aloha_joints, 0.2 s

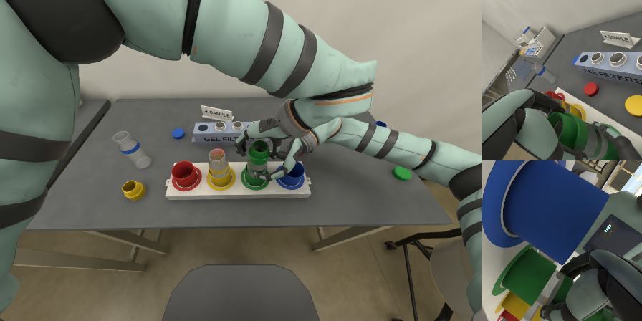R joints 68 61 -62 103 -47 78 -11, 411 -49 92, 10 95 -29, -99 11 0, 41, tips 12 13 105, 17 67 105, 3 67 105. L joints 138 16 -102 87 -105 125 -61, 413 -43 143, -1 0 -100, -23 -97 0, 58, tips 12 -4 105, 18 -74 106, 3 -74 106. Torso joints 192. Base. Head 0 43. Camera 174 -2 441, 59 0 -81, 0 -100 0
[2.401, 0.272, -1.774, 1.513, -1.835, 2.174, -1.069, 0.72, 0.012, -0.004, 0.105, 0.018, -0.074, 0.106, 0.003, -0.074, 0.106, 1.180, 1.059, -1.079, 1.802, -0.819, 1.358, -0.192, 0.51, 0.012, 0.013, 0.105, 0.017, 0.067, 0.105, 0.003, 0.067, 0.105, 0.192, 0.000, 0.000, 0.000, 0.000, 0.751]

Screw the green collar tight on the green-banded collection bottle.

[2.349, 0.231, -1.801, 1.326, -1.724, 2.336, -0.862, 0.73, 0.012, -0.003, 0.105, 0.018, -0.074, 0.106, 0.003, -0.073, 0.106, 1.180, 1.058, -1.079, 1.802, -0.819, 1.357, -0.191, 0.33, 0.015, 0.045, 0.096, 0.017, 0.045, 0.100, 0.003, 0.054, 0.102, 0.192, 0.000, 0.000, 0.000, 0.000, 0.751]
